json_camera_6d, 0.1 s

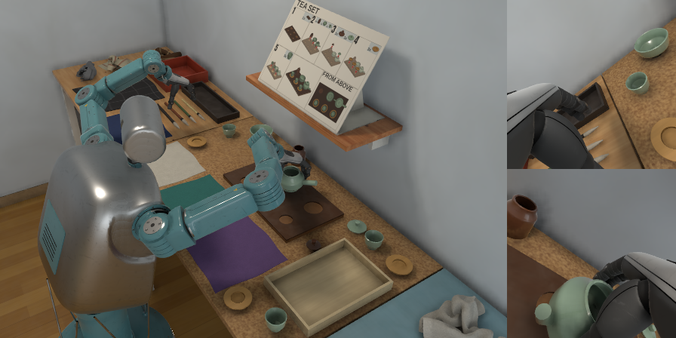R 134 30 1691, 8 78 62, 95 -26 20, 86, tips 15 -8 124, 21 93 126, 4 92 125. L -288 -270 1943, -1 81 59, -73 39 -56, 96, tips 15 12 123, 21 -106 124, 4 -106 125. Base. Camera 1098, 1 -81 -59
{"right": {"position": [0.134, 0.030, 1.691], "rotation": [-0.316, -0.568, 0.760, 0.945, -0.255, 0.203], "gripper": 0.086, "thumb": [0.015, -0.008, 0.124], "index": [0.021, 0.093, 0.126], "middle": [0.004, 0.092, 0.125]}, "left": {"position": [-0.288, -0.270, 1.943], "rotation": [0.685, 0.433, -0.586, -0.729, 0.395, -0.559], "gripper": 0.096, "thumb": [0.015, 0.012, 0.123], "index": [0.021, -0.106, 0.124], "middle": [0.004, -0.106, 0.125]}, "base": [0.000, 0.000, 0.000]}

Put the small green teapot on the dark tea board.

{"right": {"position": [0.152, 0.041, 1.675], "rotation": [-0.199, -0.580, 0.790, 0.976, -0.186, 0.110], "gripper": 0.071, "thumb": [0.014, 0.011, 0.127], "index": [0.021, 0.081, 0.126], "middle": [0.004, 0.080, 0.124]}, "left": {"position": [-0.288, -0.270, 1.943], "rotation": [0.685, 0.434, -0.586, -0.729, 0.395, -0.559], "gripper": 0.096, "thumb": [0.015, 0.012, 0.123], "index": [0.021, -0.106, 0.124], "middle": [0.004, -0.106, 0.125]}, "base": [0.000, 0.000, 0.000]}
